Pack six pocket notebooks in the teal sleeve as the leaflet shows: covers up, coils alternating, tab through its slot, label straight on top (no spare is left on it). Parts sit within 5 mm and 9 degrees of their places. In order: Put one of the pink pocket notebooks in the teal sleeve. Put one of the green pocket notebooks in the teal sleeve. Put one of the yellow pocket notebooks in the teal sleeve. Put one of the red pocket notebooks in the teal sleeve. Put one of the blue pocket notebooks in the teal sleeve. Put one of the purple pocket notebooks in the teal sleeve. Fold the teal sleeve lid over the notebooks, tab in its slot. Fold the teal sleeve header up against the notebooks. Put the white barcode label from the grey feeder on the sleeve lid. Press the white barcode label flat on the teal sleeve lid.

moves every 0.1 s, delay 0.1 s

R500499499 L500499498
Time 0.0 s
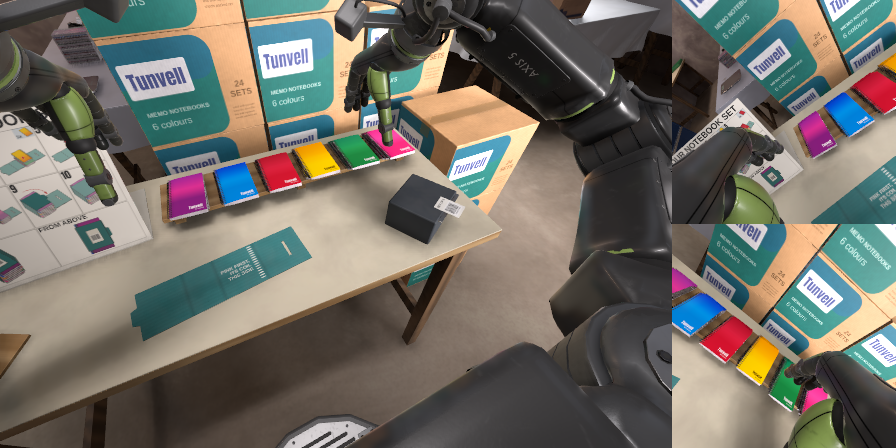C548 R517566360500600499457501590096t515488623i521606624m504606625r487607622l472604602e593554323 L437554317500600500543500410096t515512623i521394624m504394625r487393622l472396602e389527249

R499499498
R498500497499500501500
R496501494497500503500 L499499499
R494502492495500505500
R491503489493500507500e505501498
R489503486491501509500e505499497
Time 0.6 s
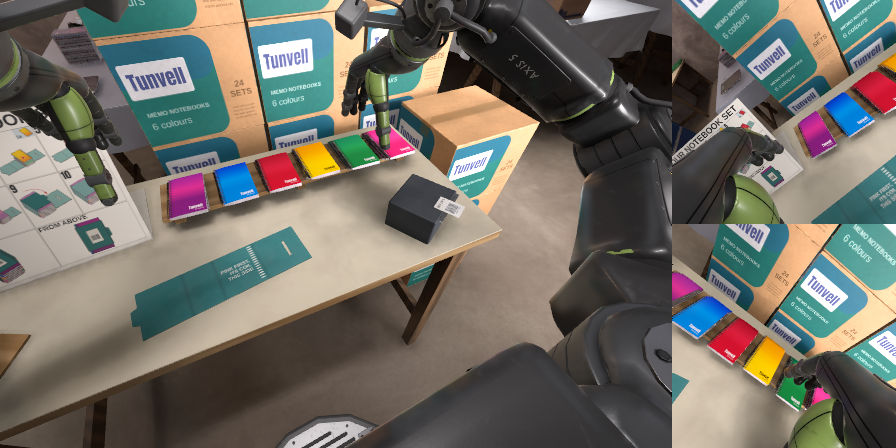C548 R515567358496600495457503590096t515488623i521606624m504606625r487607622l472604602e593555322 L437554317500600500543500410096t515512623i521394624m504394625r487393622l472396602e389527249

R488503482489501511500e506500496
R486504479486501512500e507501496
R484503476483502514500e508502495
R483499473480504516500e507501495
R484496471476505516500e509501494
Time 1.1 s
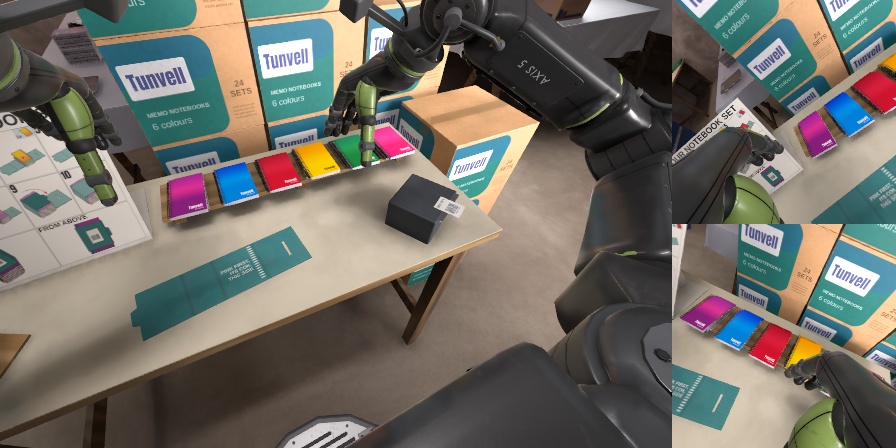C548 R507569347474593473458515589096t515488623i521606624m504606625r487607622l472604602e596555320 L437554317500600500543500410096t515512623i521394624m504394625r487393622l472396602e389527249

R484493470473506517500e509502493
R484488470470508518500e511503492
R484482471467510518500e510502492
R486477473463511518500e511502491
R488473478460512518500e512501490
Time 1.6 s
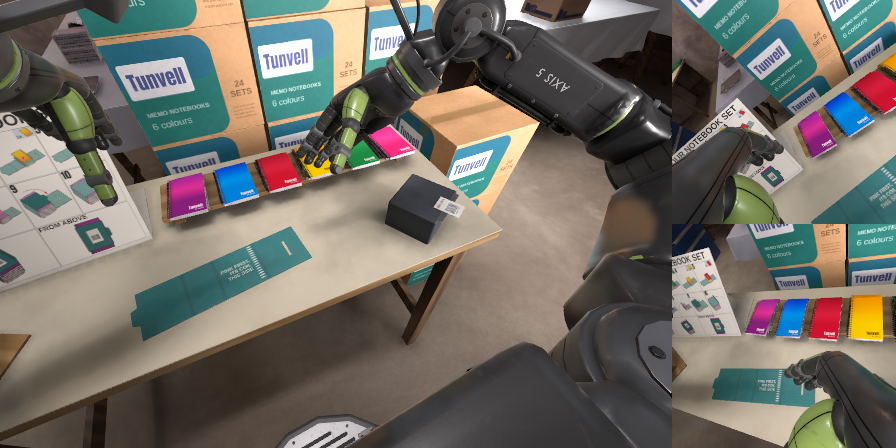C548 R497563331442554439460546579096t515488623i521606624m504606625r487607622l472604602e602556316 L437555317500600500543500410096t515512623i521394624m504394625r487393622l472396602e389527249

R491469485457514517500e512502489
R494465493454515516500e512500489
R497465501450516515500
R500466510447516514500
R504468521446516514500
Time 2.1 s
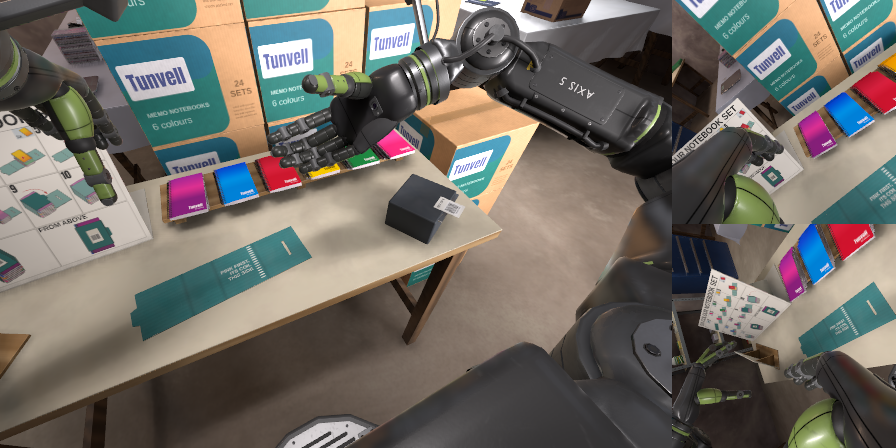C548 R492543326419477447455582534096t515488623i521606624m504606625r487607622l472604602e608556310 L437554317500600500543500410096t515512623i521394624m504394625r487393622l472396602e389527249

R508471532445518515500
R513475542444519515500e512496487
R520480552443520517500e510495488
R528486559444523519500e509496489
R535497561444524519500e509498489
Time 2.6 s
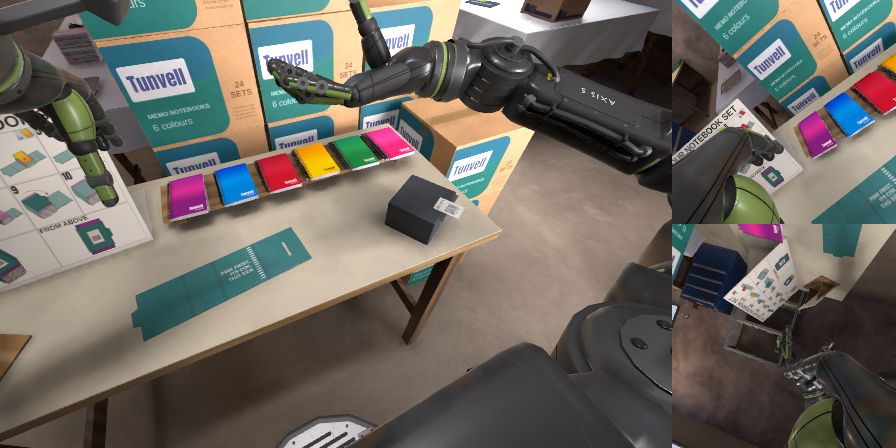C548 R499527349429435529429564470096t515488623i521606624m504606625r487607622l472604602e614556303 L437555317500600500543500410096t515512623i521394624m504394625r487393622l472396602e389527249

R541506559445524521500e508497490
R545517553447524522500e507497489
R546528543448523521500
R545536532449523521500
R544542520450523521500
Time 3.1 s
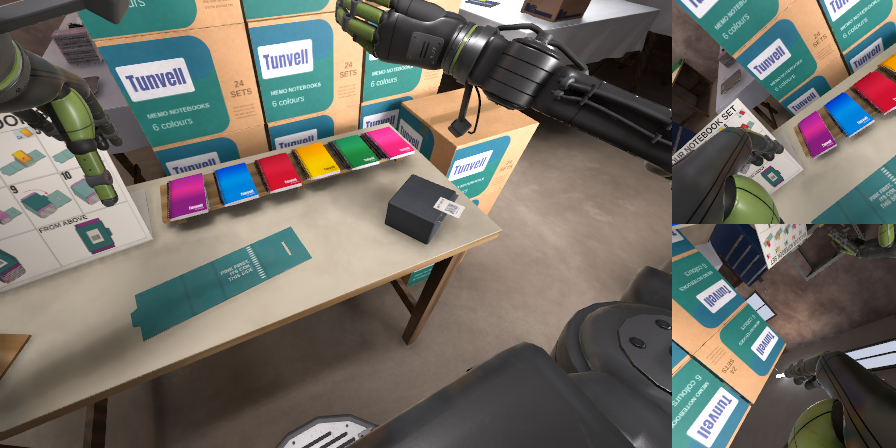C548 R524536382479488597403494479096t515488623i521606624m504606625r487607622l472604602e618554297 L437555317500600500543500410096t515512623i521394624m504394625r487393622l472396602e389527249

R541545508453522520500
R537546498456522519500
R531543489459521517500e505500492
R527538484462520515500e504502494
R523531481465518513500e503502495
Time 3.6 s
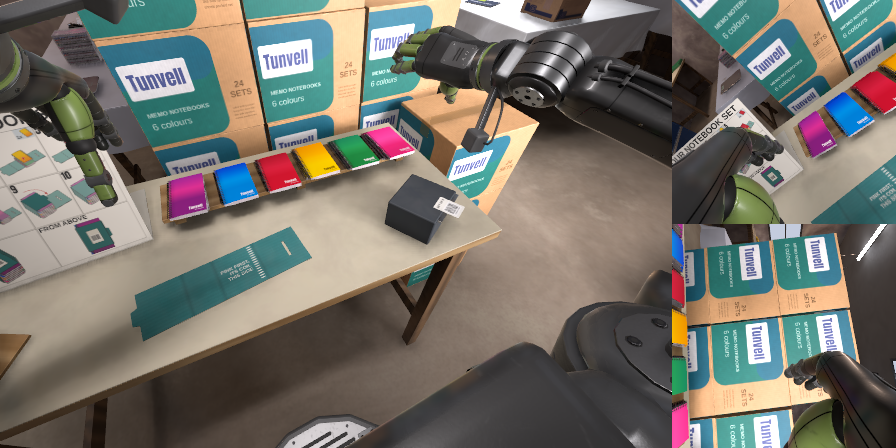C548 R547564385507567574416464541096t515488623i521606624m504606625r487607622l472604602e621552291 L437554317500600500543500410096t515512623i521394624m504394625r487393622l472396602e389527249

R520523480470517511500e502501496 Le500500500
R516517481474515509500e502500498
R514511483478514508500e501500499
R511506486482512506500e501500500
R509503487485510504500e500501502
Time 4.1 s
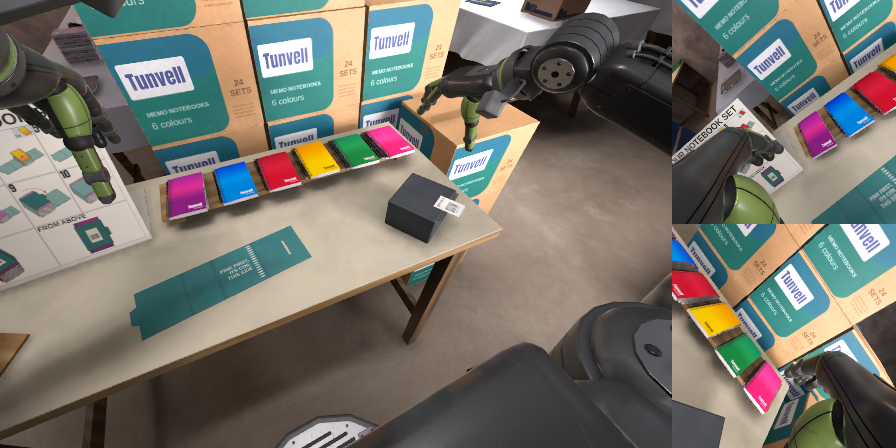C548 R558578373505597526442482580096t515488623i521606624m504606625r487607622l472604602e622552289 L437554317500600500543500410096t515512623i521394624m504394625r487393622l472396602e389527249

R507500489488508503500e500501502
R506499492490506503500e500500502
R504499494493504502500e500500501
R502499495496503501500e501500501
R500499496498502501500e501500501
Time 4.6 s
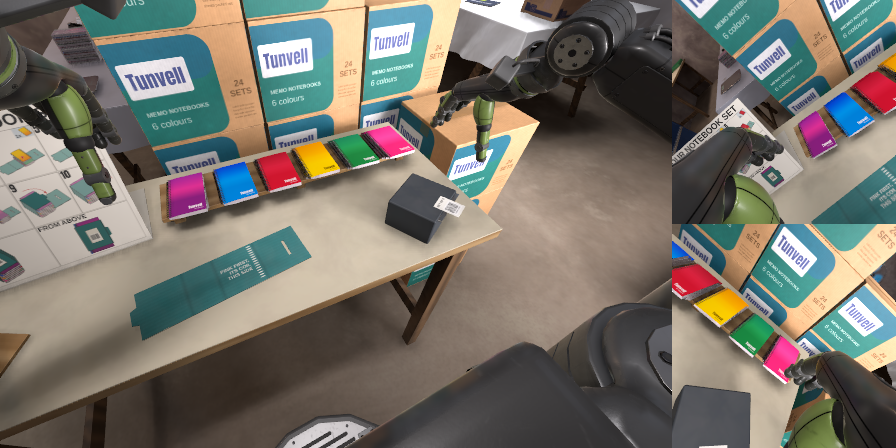C548 R562579367500600504455497589096t515488623i521606624m504606625r487607622l472604602e622553290 L437554317500600500543500410096t515512623i521394624m504394625r487393622l472396602e389527249

R500498498e501500501
hold
hold
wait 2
R499498498
R499497497
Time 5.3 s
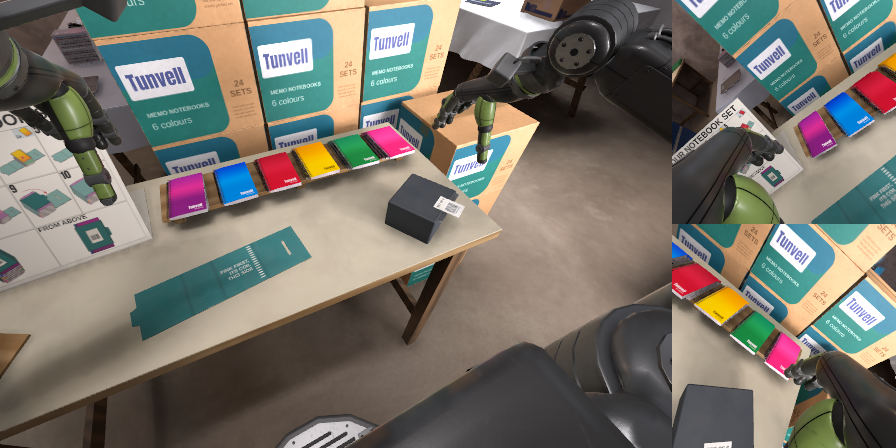C548 R562579366499600502457498590096t515488623i521606624m504606625r487607622l472604602e622553289 L437554317500600500543500410096t515512623i521394624m504394625r487393622l472396602e389527249

hold
hold
hold
B500499502
B501494512
B503486526
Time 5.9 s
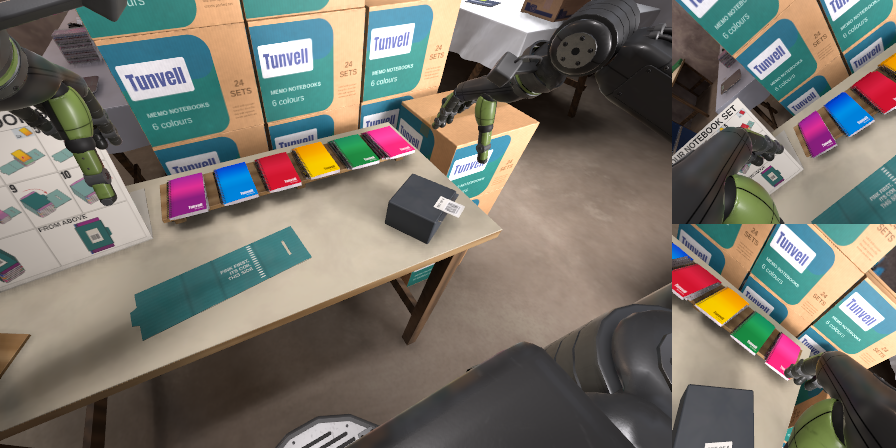C548 R562579366499600502457498590096t515488623i521606624m504606625r487607622l472604602e622553289 L437554317500600500543500410096t515512623i521394624m504394625r487393622l472396602e389527249

B505477541
B507471553
B508466562
B509463568
B510463570
